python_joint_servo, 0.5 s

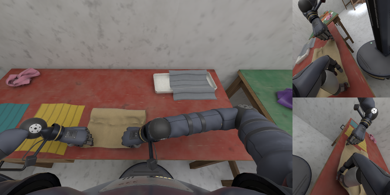R joints 52 26 -94 128 40 -59 18, 258 62 838, 0 0 -100, 7 100 0, 0, tips 15 38 124, 17 49 125, 6 45 63, -10 43 56, -22 41 51. L joints -39 72 6 125 95 -54 -71, 267 287 816, 0 -1 -100, -6 100 -1, 20, tips 14 -21 125, 15 -69 126, 7 -44 74, -10 -40 66, -21 -39 59. Torso joints 705. Base. Head 0 54. Camera 123 0 1408, 58 0 -81, 0 -100 0
right.servo_j([0.916, 0.451, -1.639, 2.232, 0.694, -1.032, 0.321])
right.gripper.move(0.000)
right.move_thumb(0.015, 0.038, 0.124)
right.move_index(0.017, 0.049, 0.125)
right.move_middle(0.006, 0.045, 0.063)
right.move_ring(-0.010, 0.043, 0.056)
right.move_little(-0.022, 0.041, 0.051)
left.servo_j([-0.673, 1.252, 0.102, 2.177, 1.662, -0.944, -1.247])
left.gripper.move(0.020)
left.move_thumb(0.014, -0.021, 0.125)
left.move_index(0.015, -0.069, 0.126)
left.move_middle(0.007, -0.044, 0.074)
left.move_ring(-0.010, -0.040, 0.066)
left.move_little(-0.021, -0.039, 0.059)
torso.move(0.705)
base.move(0.000, 0.000, 0.000)
head.move(0.001, 0.948)

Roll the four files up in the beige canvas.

right.servo_j([0.916, 0.449, -1.638, 2.231, 0.695, -1.033, 0.321])
right.move_thumb(0.020, 0.075, 0.104)
right.move_index(0.025, 0.014, 0.102)
right.move_middle(0.007, 0.045, 0.063)
right.move_little(-0.021, 0.041, 0.051)
left.servo_j([-0.639, 1.246, 0.058, 2.179, 1.649, -0.936, -1.236])
left.gripper.move(0.007)
left.move_thumb(0.015, -0.030, 0.124)
left.move_index(0.016, -0.057, 0.126)
head.move(-0.001, 0.948)
